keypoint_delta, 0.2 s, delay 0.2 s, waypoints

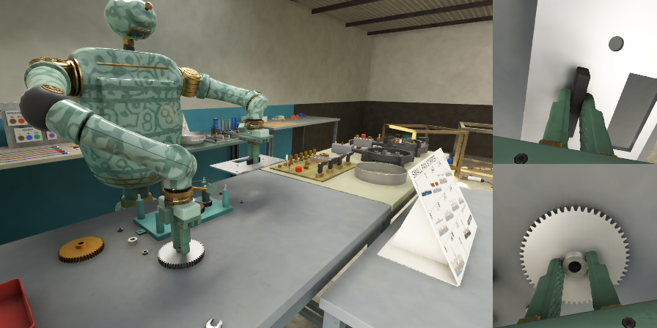R -156 371 591, 0 100 0, 72 0 -70, 25. L 31 257 1003, 0 100 0, -72 0 69, 11. Base. Camera 399, 0 26 96, 100 -1 0

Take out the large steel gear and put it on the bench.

R500498501487500509513500487 L499498501507500492492500507 B500500500
